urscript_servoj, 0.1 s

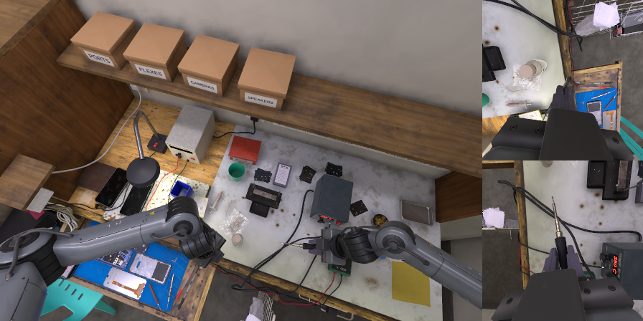R joints -11 60 -34 117 -49 -31 28, 245 -252 928, 7 29 -95, 97 -24 0, 20. L joints 47 30 -89 109 -75 -35 28, 260 71 953, -10 -12 -99, -72 69 -1, 2. Torso joints 639. Base. Head -6 66. Camera 219 -6 1749, 41 -4 -91, -10 -99 0
servoj([-0.1858, 1.0527, -0.5875, 2.0501, -0.8637, -0.5476, 0.4843]) # right
rq_move(201) # right
servoj([0.8156, 0.5249, -1.5536, 1.9111, -1.3098, -0.6069, 0.4896]) # left
rq_move(249) # left
set_torso([0.639])
set_base([0.000, 0.000, 0.0000])
set_head([-0.1012, 1.1511])

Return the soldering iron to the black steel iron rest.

servoj([-0.0836, 0.8949, -0.6019, 1.9283, -0.8591, -0.5906, 0.5013]) # right
rq_move(255) # right
servoj([0.7958, 0.6230, -1.5297, 1.9775, -1.2372, -0.6126, 0.6774]) # left
rq_move(255) # left
set_torso([0.640])
set_head([-0.0983, 1.1495])
